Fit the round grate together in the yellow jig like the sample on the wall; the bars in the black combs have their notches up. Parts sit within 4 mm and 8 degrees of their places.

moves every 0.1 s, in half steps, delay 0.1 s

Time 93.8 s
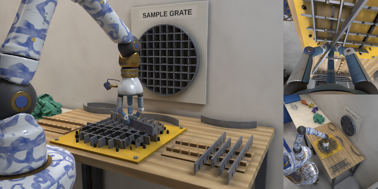C510 R486565486500600498578501563000t500489646i505504645m495504645e443453438

R420512529499454502500
R452522517501472503500
R479526509501488503500
R494518503
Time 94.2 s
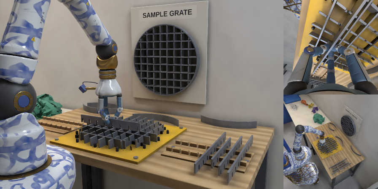C510 R469567492500600498553502585000t500489646i505504645m495504645e439452439

R499504502
hold
hold
R501506498502498501500
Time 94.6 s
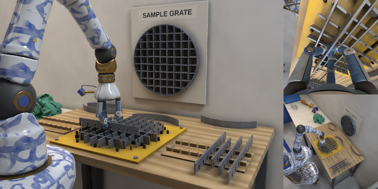C510 R468570492499600498552502585000t500489646i505504645m495504645e439452440

R499516497504498500500
R501520498
R499520497
R500518500
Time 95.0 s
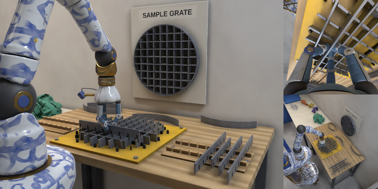C510 R468573492499600500551501586000t500489646i505504645m495504645e440453441

R500516500
R500510500
hold
hold
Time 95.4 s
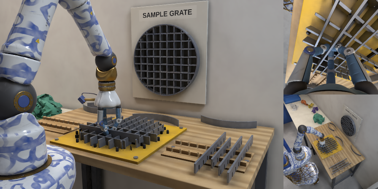C510 R468577492499600500551501586000t500489646i505504645m495504645e442454443

Rt500522486i475485479m525485478
Rt500508496i490494494m509494494
Rt500499500i501500500m499500500
Rt500499500i501501500m499501500
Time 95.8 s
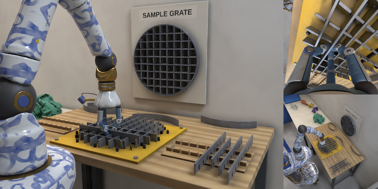C510 R468577492499600500551501586001t500488646i505504645m495504646e442454443

Rt500499499i501501499m499501499
Rt500499499i501501499m498501499
Rt500495499i506503500m494503500
Rt500492500i508504501m492504501
